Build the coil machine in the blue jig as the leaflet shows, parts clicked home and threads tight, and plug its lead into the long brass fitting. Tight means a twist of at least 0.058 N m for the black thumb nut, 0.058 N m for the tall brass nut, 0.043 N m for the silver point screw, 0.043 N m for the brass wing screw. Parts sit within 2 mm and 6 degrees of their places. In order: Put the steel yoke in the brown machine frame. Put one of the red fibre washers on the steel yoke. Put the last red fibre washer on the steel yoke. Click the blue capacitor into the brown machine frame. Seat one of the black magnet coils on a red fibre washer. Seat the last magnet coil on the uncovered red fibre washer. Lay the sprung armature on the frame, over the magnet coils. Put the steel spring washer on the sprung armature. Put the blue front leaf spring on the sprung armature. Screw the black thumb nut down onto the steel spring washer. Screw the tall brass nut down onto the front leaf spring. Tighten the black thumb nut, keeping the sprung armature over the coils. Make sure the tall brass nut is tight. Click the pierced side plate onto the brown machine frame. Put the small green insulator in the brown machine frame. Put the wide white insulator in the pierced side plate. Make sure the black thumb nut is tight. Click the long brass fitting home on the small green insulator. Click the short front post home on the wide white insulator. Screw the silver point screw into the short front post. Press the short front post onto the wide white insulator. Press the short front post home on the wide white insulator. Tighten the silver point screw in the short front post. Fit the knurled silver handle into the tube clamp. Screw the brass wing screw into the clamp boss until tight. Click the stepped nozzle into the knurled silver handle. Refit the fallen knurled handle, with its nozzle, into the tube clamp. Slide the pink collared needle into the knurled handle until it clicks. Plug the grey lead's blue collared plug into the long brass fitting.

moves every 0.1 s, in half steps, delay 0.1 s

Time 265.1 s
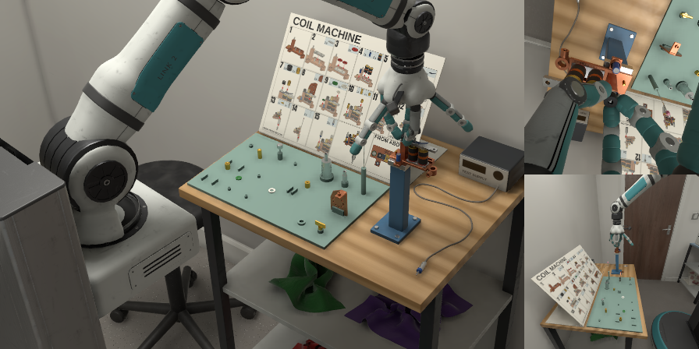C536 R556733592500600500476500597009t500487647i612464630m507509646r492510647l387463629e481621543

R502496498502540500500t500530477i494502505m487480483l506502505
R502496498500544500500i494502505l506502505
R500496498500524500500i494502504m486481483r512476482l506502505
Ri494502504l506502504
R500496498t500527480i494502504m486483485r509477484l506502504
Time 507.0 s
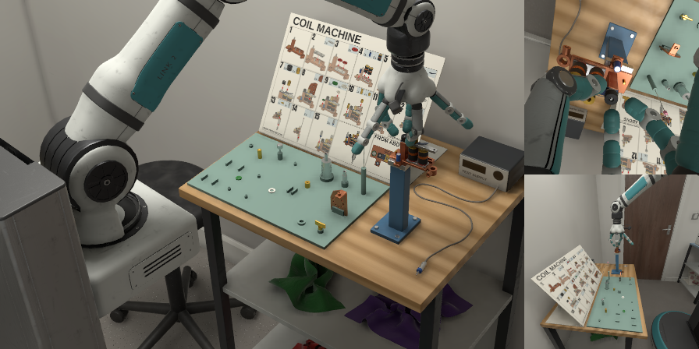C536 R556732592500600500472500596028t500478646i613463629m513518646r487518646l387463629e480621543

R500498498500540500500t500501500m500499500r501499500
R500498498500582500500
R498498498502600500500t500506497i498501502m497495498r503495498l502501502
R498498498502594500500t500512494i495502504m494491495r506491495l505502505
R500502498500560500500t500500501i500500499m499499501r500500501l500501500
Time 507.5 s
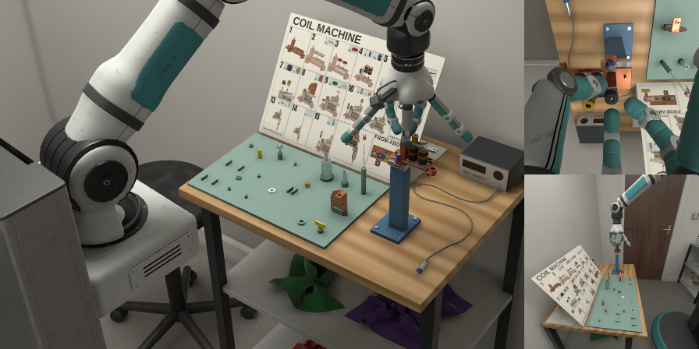C536 R556732592501600501527499596022t500482645i612464630m512516645r489515645l388463630e480620543

R500504498500522500500t500501500i500500499m499499500r501499500l500500499
Rt500494504i504499497m503504503r497504503l497499497
R498500498500500500500i502499499l498499498
Ri501499499
hold
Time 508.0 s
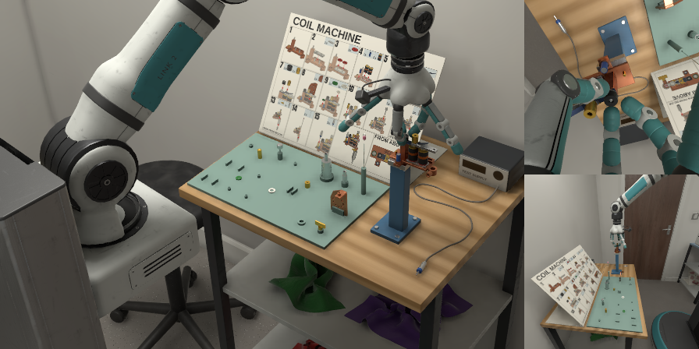C536 R556733592501600500544499590021t500482646i613463629m511515646r489515646l387464629e480621543

Rt500502500m499499500r501499500
Rt500505500m497496500r503496500
Rt500506500
Rt500505500m497496500r503496500
Rt500505500m497496500r503496500
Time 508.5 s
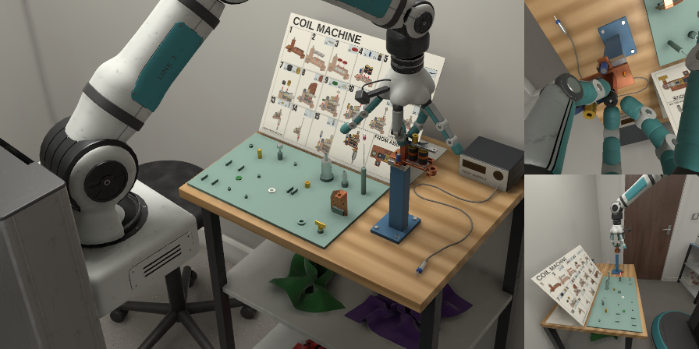C536 R556733592501600500544500590015t500486647i609464633m510513647r491512647l387463629e480621543

Rt500500499m497496500r503496500
Rt500500499m497496500r501499500
Rt500503498m499499499r502498498
Rt500509496i503499497m497496496r504495496l502501502
R498498496t500514493i500501500m495493494r506492494l506502505
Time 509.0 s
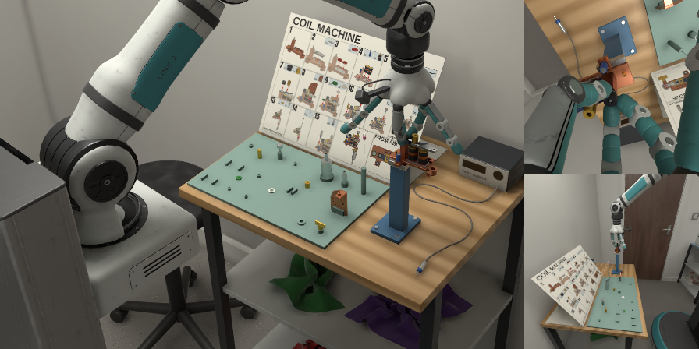C536 R556733592501600500544500590010t500487647i609464633m507510647r492510647l387464629e480621543

Rt500512494i496502503m495494495r506492495
Rt500510495i495502504l506502505
Ri496501503l506502505
Ri498500501l506502505
Rl506502504
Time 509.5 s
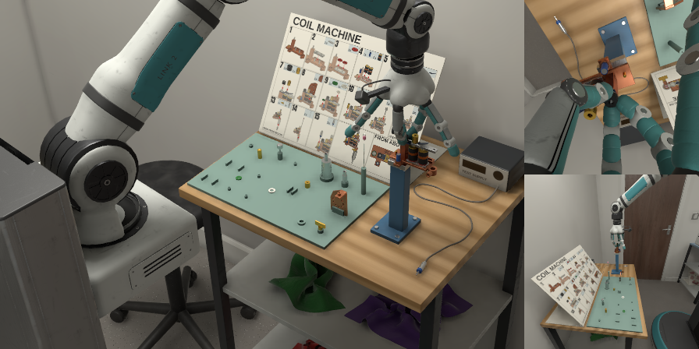C536 R556733592501600500544500590009t500488647i599468640m507510646r492510647l396466637e480621543

Ri501500499l506502504
R500498498500526500500l507502504
R500498498500558500500i503499498l507502504
R498498498500554500500r505491495l507502504
R498498498502526500500t500512494m492493495r505490494l507502503
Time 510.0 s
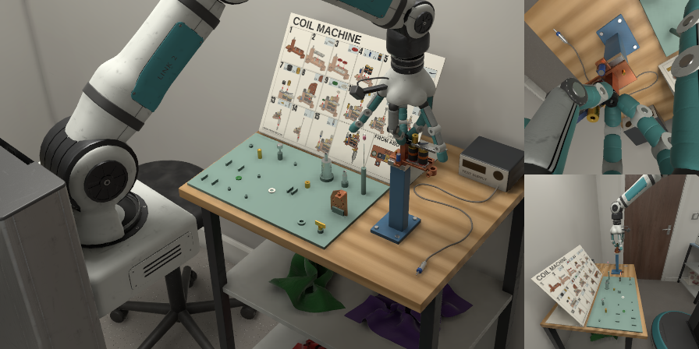C536 R556733592501600500566500576009t500488647i596469643m509509646r494511647l405469642e480621543

Rt500510495m492495496r503490495
R500498498500500500500
Rt500511494m492494495r503489494l501500501
Rt500512493m491492494r504488493
R498498498500508500500t500514492m490492493r505487493
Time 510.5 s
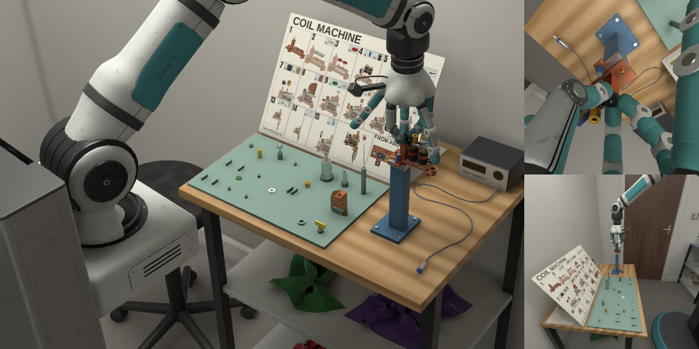C536 R556733592501600500570500572009t500488647i597468642m508509647r494511647l411471645e480621543

R498498498500528500500
R500498498500534500500t500512493m491494494r503488494
R500498498t500510495m492495496r502489495
Rt501510494m492495495r502488494
Rm493496496
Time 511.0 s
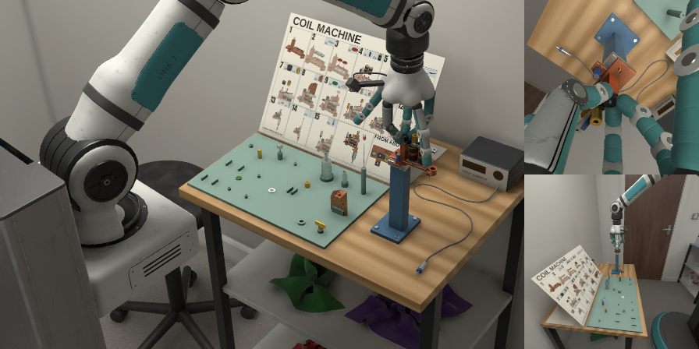C536 R556733592501600500581500559008t500488647i597468642m508509646r494511647l411471645e480621543

hold
R500498496500508500500t501512493m492494495r503486493
R500498496500520500500t501514492m491494494r504485492
R500498496500524500500
Rt501513492m490494494r503485492
Rt501513492
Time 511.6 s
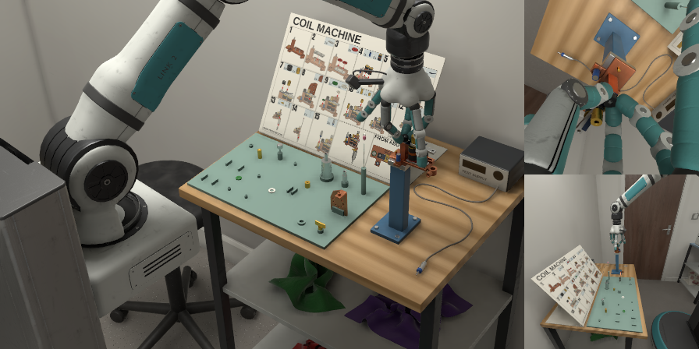C536 R556733592500600500587500549008t500488647i597468642m508508646r495511647l411471645e480621543

hold
Rt501513492r502484491
R500498496500504500500
R500498496500512500500
R500498496500514500500
Rt501513493m491495495r501483492
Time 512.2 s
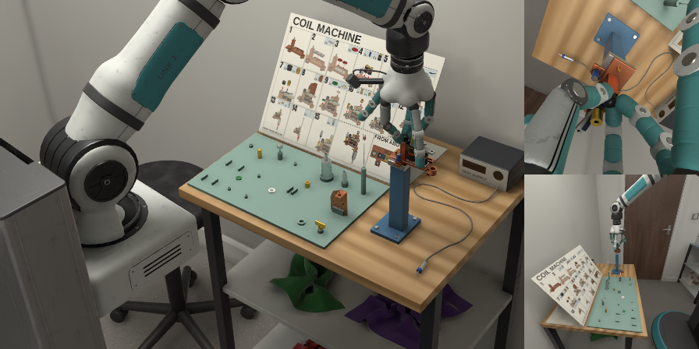C536 R556733592501600500590500544008t500488647i597468642m507508646r495511647l411471645e480621543

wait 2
Rt501508496i501500499m495497497r502492496
Rt500501500i501500500m499500500r500499500
Rt500499500m500501500r499500500
Ri501499499m500501500r499500500
Rt500499499m500501499r498500499
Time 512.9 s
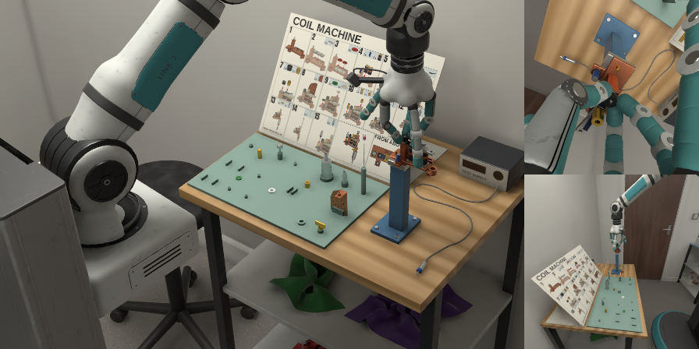C536 R556733592501600500591500542011t500487648i597469642m509509647r495513647l411471645e480621543

Rt500499499i499500501r498500499
Rt500495499i501500500m502504499r496503499l498500499
Rt500492500i508498494m504508500r494506500l488496493
Rt500494500i511497492r495504500l482494489
Ri509497493m502504501l482494488
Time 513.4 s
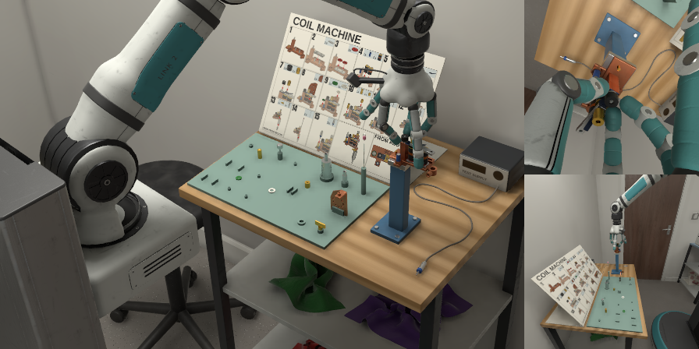C536 R556733592500600500591500542022t500481647i599468641m511514646r490516646l405469642e481621543

Rl488496491
Ri508497493l493498494
Rl496499496
Ri507498494l497499497
hold
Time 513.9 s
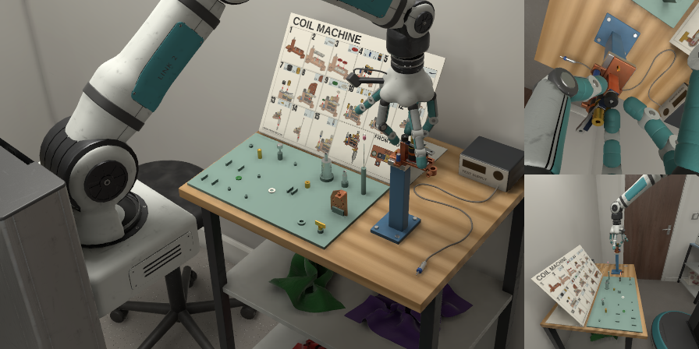C536 R556733592500600500591500542026t500479647i610464632m512517646r488518646l389464631e481621543

hold
R498494498t500499500m501501500r499500500
R498492498502494500500
R498492498502462500500
R500496498500426500500
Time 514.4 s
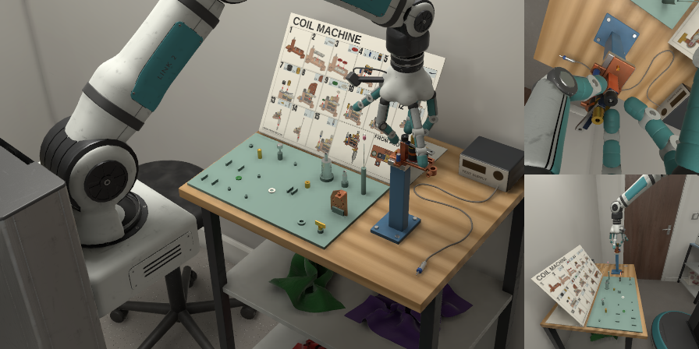C536 R556732592501600500589499546027t500478647i612464630m513518646r487517646l388463629e480621543

R500498498500410500500
R500498498500416500500
R500498496500460500500
R498498498500506500500
R498498498500518500500
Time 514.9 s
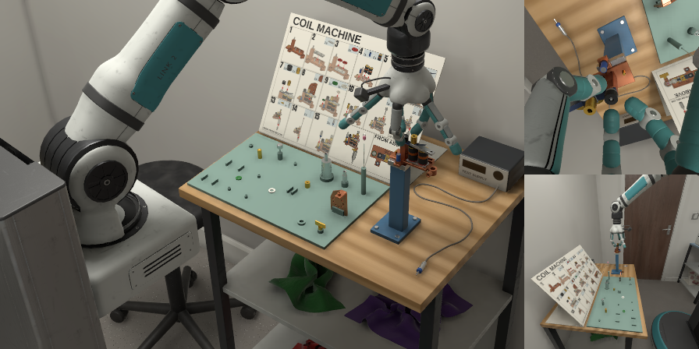C536 R556732592500600500549500587028t500478647i613464630m513518647r487517646l388463629e480621543

hold
hold
hold
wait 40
R500498498500462500500
R500498498500424500500
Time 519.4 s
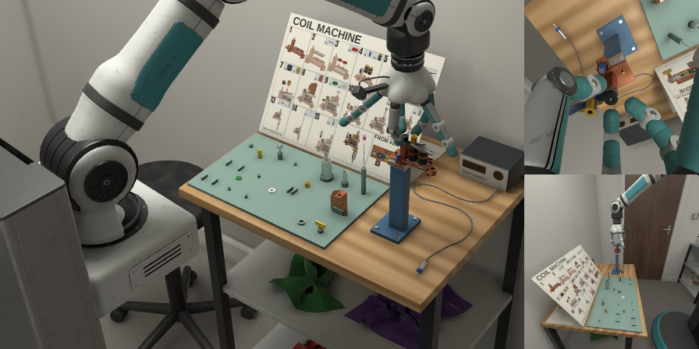C536 R556732592500600500552500585028t500478647i613464630m513518647r487517646l388463629e480621543

R498498498500410500500
R498498498500414500500
R498498498500436500500
R500498498500462500500
R500498498502474500500
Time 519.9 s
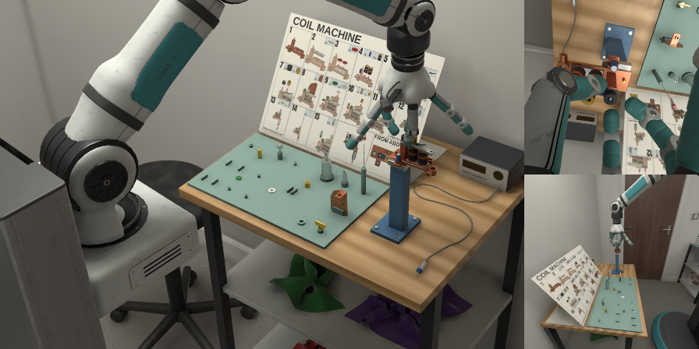C536 R556732592500600500483500599028t500478647i613464630m513518647r487517646l388463629e480621543

R500498498502478500500
R500498498500488500500
hold
hold
R498498498500542498500t500502500m499499500r501499500
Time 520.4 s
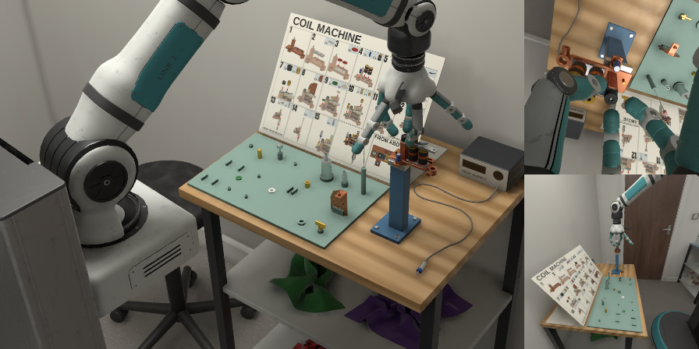C536 R556732592500600500473499596028t500478647i613464630m513518647r487517646l388463629e481621543

R498498498500578498500t500503499m499498499r501499499
R498500498500560500500t500507497i498501502m496495498r504495498l503501503
R500504498t500511495i495502504m494492496r506492496l506502505
Rt500499500i500500499m500501500r500501500l499500500
Rt500495503m502503502r498503502
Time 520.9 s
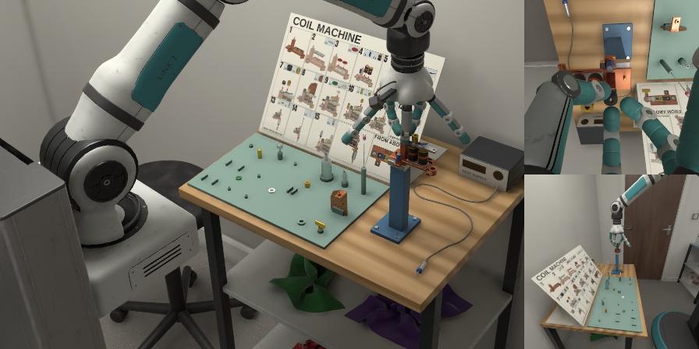C536 R556733592500600500511500599014t500486644i609465633m509512644r491512644l391464632e481621543

Rt500493504
Rt500497502i502499499
Rt500501500m500499500r500500501
Rt500506499m497496500r502496500
R498498496i499500500r503496500
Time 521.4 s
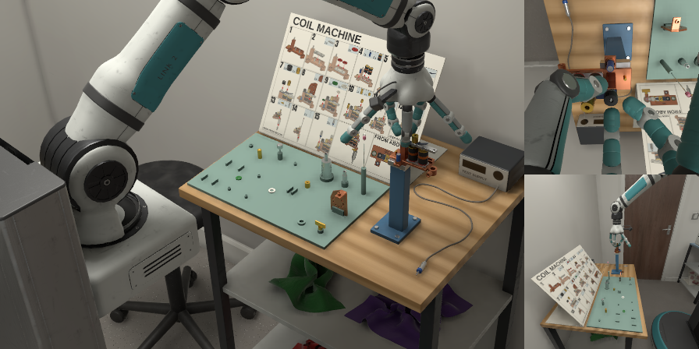C536 R556733592500600500510500599022t500482647i613463629m511515647r489516647l388463629e481621543

Rt500505500m497496500r503495500
Rt500505500m497496500r503496500
Rt500505500m497496500r503495500
Rt500500499m497496500r502497500
Rt500502499m499499499r502498499
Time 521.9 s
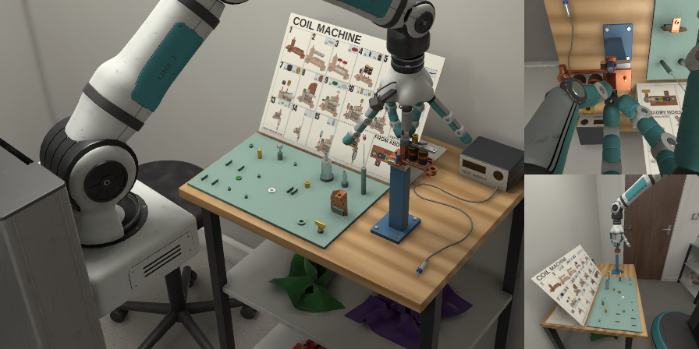C536 R556733592500600500510500599011t500486647i609465633m508510648r492511648l388463629e480621543

Rt500509494i503499498m495494495r505493494l502501502
Rt500517490i500501500m492489491r509488490l506502505
Rt500521487i496501503m490486489r511485488
R500498498i494502505l506502505
Rt500516490i494502505m492489492r508487491l506502505
Rt500513493i494502505m494491494r506488493l506502505
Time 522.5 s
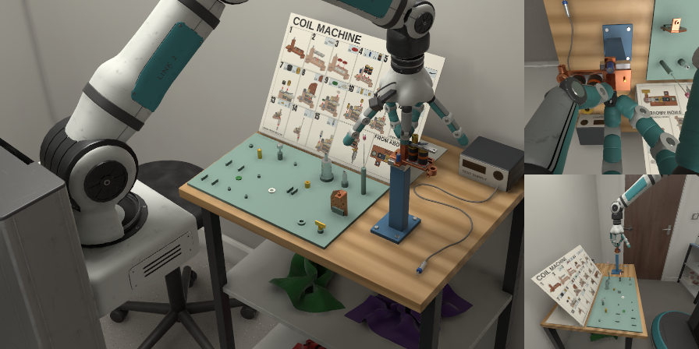C536 R556733592500600500510500599008t500489646i606465635m507509646r494511646l393465634e481621543

Ri494502504l506502504
R500498498500506500500t500515491m493490493r507486492l506502504
R500498498500534500500t500514492m494491494r506488493l506502504
R500498498502558500500i496501502l507502504
R500498498502544500500t500515491i495501503m493491494r506487492
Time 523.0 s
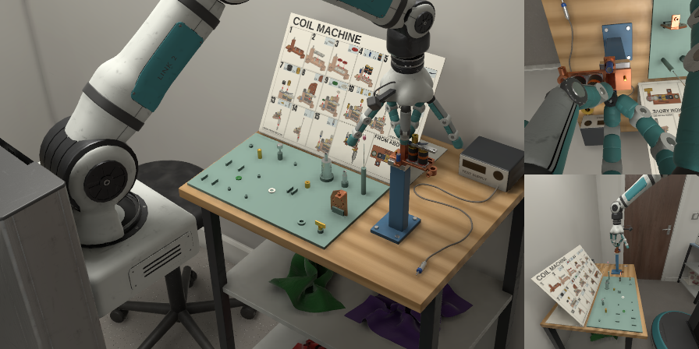C536 R556733592500600500527500596008t500488647i598468641m508509646r493510647l403469641e481621543

R498498498500518500500t500517490i495502503m491490493r507486491
Rt500517489i496501502m489490491r508485490l503501501
Rt500517489l503501501
Ri498501501m488489490l503501501
Rt500518488i498501501r508484489
R498498498500512500500i498501501
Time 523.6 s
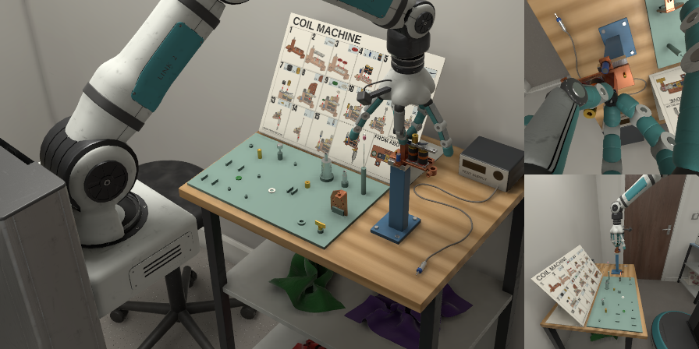C536 R556733592500600500540500592008t500489646i592470644m508508646r493510647l410471644e481621543

R500498498500528500500
R500498498500526500500
R498498498500514500500i498500500m487490490
hold
hold
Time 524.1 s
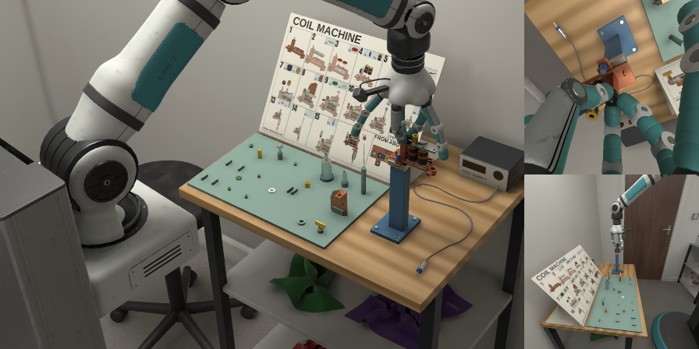C536 R556733592500600500554500584007t500489646i589471645m509508646r494510646l411471645e481621543

Rm485491490
Rl504501501
Rm488492492r506485491l509503503
Rl511504504
Rl511504504
Rl511504503
Rl512504503
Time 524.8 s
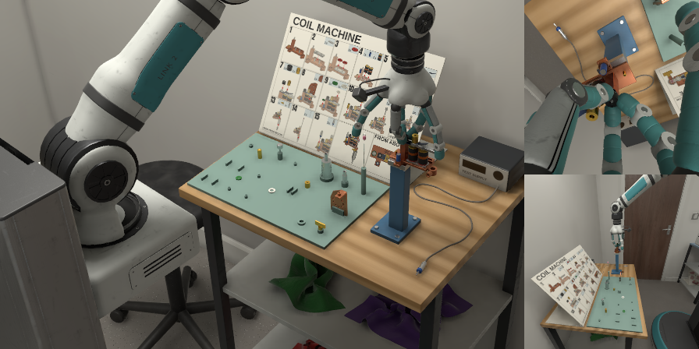C536 R556733592500600500553500585008t500489646i588471645m509508646r494511647l421475648e481621543

Rl512503502
Rl512503502
hold
hold
hold
